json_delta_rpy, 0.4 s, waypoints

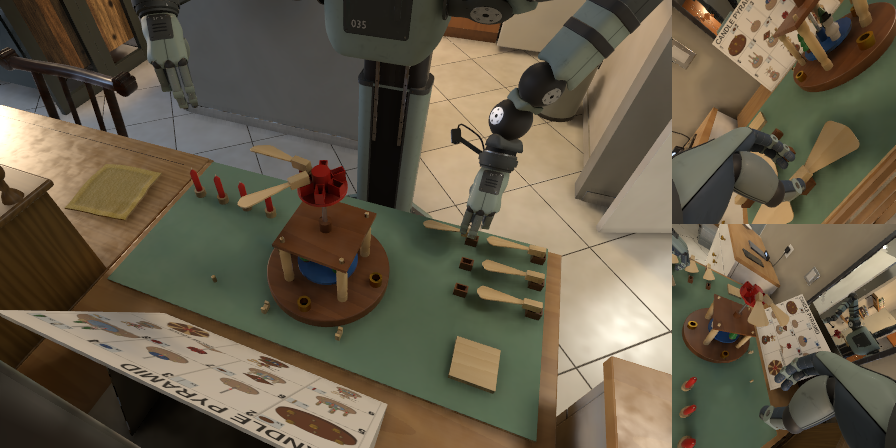R 508 -200 302, 0 0 -100, 82 57 0, 31, tips 13 18 105, 20 61 105, 5 61 105, -9 34 56. L 406 287 63, 0 -1 -100, -100 1 0, 22, tips 12 -22 104, 20 -56 105, 5 -57 105, -8 -34 55. Base. Camera 968 244 646, -61 -25 -75, -36 93 -2

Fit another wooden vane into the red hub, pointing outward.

{"right": {"position": {"x": 0.1, "y": 0.3, "z": 0.0}, "thumb": {"thumb_x": -0.6, "thumb_y": -0.5, "thumb_z": 0.4}, "index": {"index_x": -0.1, "index_y": 0.7, "index_z": -0.1}, "middle": {"middle_x": 0.1, "middle_y": 0.7, "middle_z": 0.1}, "ring": {"ring_x": 0.0, "ring_y": 0.0, "ring_z": 0.1}}, "left": {"position": {"x": 0.0, "y": 0.1, "z": -16.4}, "rotation": {"roll": 0.7, "pitch": 0.1, "yaw": 0.5}, "grip": 0.16, "thumb": {"thumb_x": 1.0, "thumb_y": -5.0, "thumb_z": 0.0}, "index": {"index_x": 0.0, "index_y": 4.0, "index_z": 0.0}, "middle": {"middle_x": 0.0, "middle_y": 4.0, "middle_z": 0.0}, "ring": {"ring_x": -0.1, "ring_y": 0.0, "ring_z": -0.7}}, "base": {"forward": 0.0, "left": -0.1, "turn_left": 0.0}}
